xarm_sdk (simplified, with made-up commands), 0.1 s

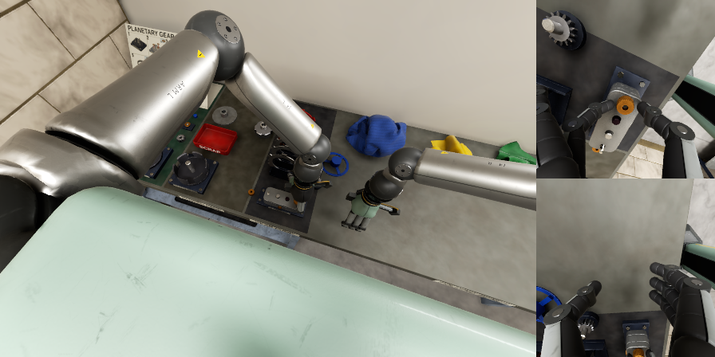R 435 -186 930, 0 0 -100, -100 -1 0, 70, tips 0 -45 145, 23 43 147, 0 43 147, -23 43 147. L 419 12 931, 0 0 -100, -94 -35 0, 32, tips 0 26 145, 23 -102 129, 0 -23 146, -23 -102 129. Base. Head 19 62. Camera 117 19 1639, 44 15 -88, 33 -95 0
right.set_servo_cartesian([435.4, -186.0, 930.4, -179.8, 0.2, -89.7])
right.set_gripper_position(471)
right.move_thumb(0.0, -44.9, 145.0)
right.move_index(23.0, 42.7, 146.5)
right.move_middle(0.0, 42.7, 146.5)
right.move_ring(-23.0, 42.7, 146.5)
left.set_servo_cartesian([418.7, 11.6, 930.8, -180.0, -0.2, -69.6])
left.set_gripper_position(213)
left.move_thumb(0.0, 25.8, 144.9)
left.move_index(23.0, -102.1, 129.4)
left.move_middle(0.0, -23.5, 146.3)
left.move_ring(-23.0, -102.4, 129.1)
base.move(0.0, 0.0, 0.0)
head.move(19.0, 62.0)

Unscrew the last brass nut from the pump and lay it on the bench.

right.set_servo_cartesian([435.3, -186.0, 930.5, -179.8, 0.1, -89.7])
right.set_gripper_position(472)
right.move_thumb(0.0, -44.5, 145.0)
right.move_index(23.0, 43.0, 146.6)
right.move_middle(0.0, 43.0, 146.6)
right.move_ring(-23.0, 43.0, 146.5)
left.set_servo_cartesian([418.7, 11.6, 931.0, -180.0, -0.2, -69.5])
left.set_gripper_position(160)
left.move_thumb(0.0, 20.8, 144.9)
left.move_index(23.0, -102.0, 129.3)
left.move_middle(0.0, -19.4, 146.3)
left.move_ring(-23.0, -102.0, 129.6)
base.move(-0.2, -0.2, 0.0)
